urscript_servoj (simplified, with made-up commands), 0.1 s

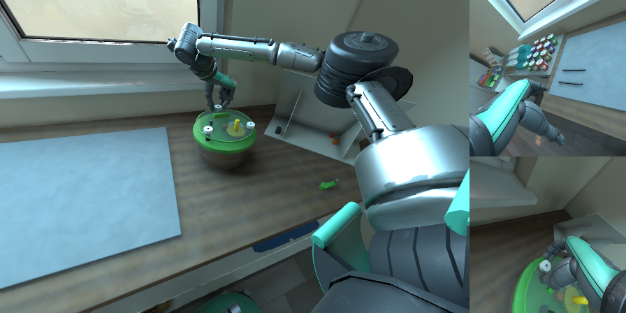R joints 119 41 -109 80 67 -100 112, 622 -332 158, 1 -4 -100, 22 -97 4, 30, tips 15 24 124, 23 69 125, 6 70 125, -10 40 62, -22 39 56. L joints 13 54 38 135 49 -115 38, 389 429 212, 0 -1 -100, -86 -51 0, 96, tips 15 12 123, 21 -106 124, 4 -106 125, -13 -107 122, -28 -104 102. Torso joints 181. Base. Head -35 35. Camera 161 -50 448, 54 -47 -70, -56 -82 12
right: servoj([2.0695, 0.7190, -1.9072, 1.3880, 1.1743, -1.7417, 1.9474])
right: rq_move(175)
right: set_thumb([0.015, 0.024, 0.124])
right: set_index([0.023, 0.069, 0.125])
right: set_middle([0.006, 0.070, 0.125])
right: set_ring([-0.010, 0.040, 0.062])
right: set_little([-0.022, 0.039, 0.056])
left: servoj([0.2188, 0.9405, 0.6598, 2.3524, 0.8633, -2.0124, 0.6557])
left: rq_move(0)
left: set_thumb([0.015, 0.012, 0.123])
left: set_index([0.021, -0.106, 0.124])
left: set_middle([0.004, -0.106, 0.125])
left: set_ring([-0.013, -0.107, 0.122])
left: set_little([-0.028, -0.104, 0.102])
set_torso([0.181])
set_base([0.000, 0.000, 0.0000])
set_head([-0.6047, 0.6096])

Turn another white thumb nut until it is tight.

right: servoj([2.1124, 0.9094, -1.9217, 1.6117, 1.0915, -1.4669, 1.5886])
right: set_index([0.023, 0.070, 0.125])
right: set_middle([0.006, 0.069, 0.125])
right: set_ring([-0.010, 0.041, 0.064])
right: set_little([-0.021, 0.039, 0.057])
left: servoj([0.2137, 0.9379, 0.6566, 2.3527, 0.8577, -2.0081, 0.6550])
set_torso([0.183])
set_base([0.000, 0.000, 0.0001])
